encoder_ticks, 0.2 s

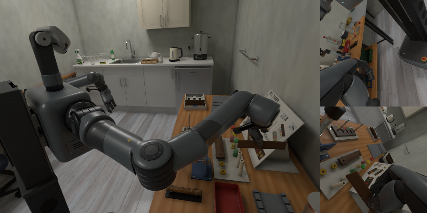R joints -5 86 16 88 101 -60 -56, 538 -601 233, 26 -28 -92, 75 66 2, 0, tips 16 38 123, 24 54 125, 6 54 124, -14 42 56. L joints -9 76 15 139 105 -78 -73, 394 257 174, 34 4 -94, 33 93 16, 25, tips 18 -18 107, 27 -75 109, 6 -44 75, -13 -40 67. Torso joints 641. Base. Camera -121 -767 662, 62 67 -41, 71 -70 -6
1990,3031,2227,3050,3201,1366,1412,0,16,38,123,24,54,125,6,54,124,-14,42,56,1942,2914,2214,3631,3247,1157,1214,25,18,-18,107,27,-75,109,6,-44,75,-13,-40,67,641,0,0,2048

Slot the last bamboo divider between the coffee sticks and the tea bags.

2004,3033,2211,3045,3200,1367,1413,0,20,62,112,23,39,119,6,43,118,-13,42,56,1951,2916,2204,3624,3247,1158,1212,25,18,-18,107,27,-75,109,6,-44,75,-13,-40,67,641,8,0,2058
